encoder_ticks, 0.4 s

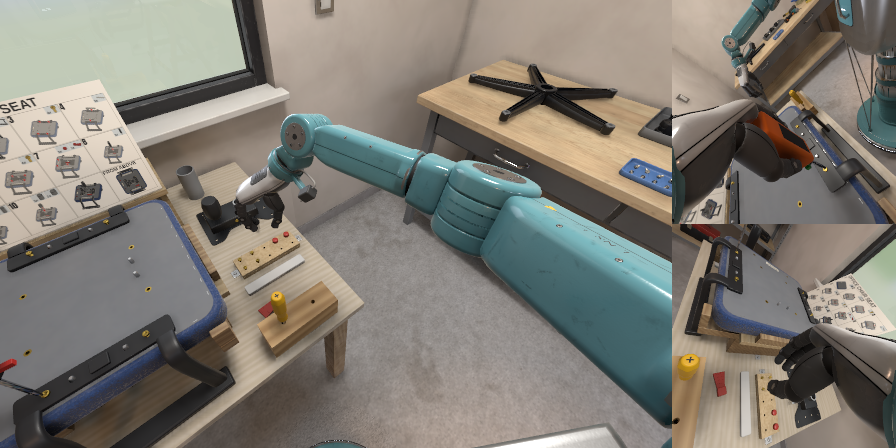R joints 76 0 -75 49 90 -60 -41, 543 79 293, 0 0 -100, 14 99 0, 26, tips 15 26 124, 24 67 126, 6 67 125. L joints 113 111 -106 119 115 -73 -55, 287 421 382, -1 0 -100, -49 87 0, 35, tips 15 -21 124, 24 -71 125, 7 -72 125. Torso joints 390. Base. Camera 120 -11 744, 66 -9 -75, -14 -99 0
2913,2046,1194,2607,3074,1369,1577,26,15,26,124,24,67,126,6,67,125,3330,3308,845,3397,3359,1222,1419,35,15,-21,124,24,-71,125,7,-72,125,390,0,0,2048

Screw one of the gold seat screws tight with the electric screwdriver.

2913,2047,1194,2609,3074,1370,1578,25,15,26,124,24,67,126,6,66,125,3332,3306,859,3396,3363,1210,1426,21,18,-61,108,21,-47,117,5,-48,114,390,0,0,2048
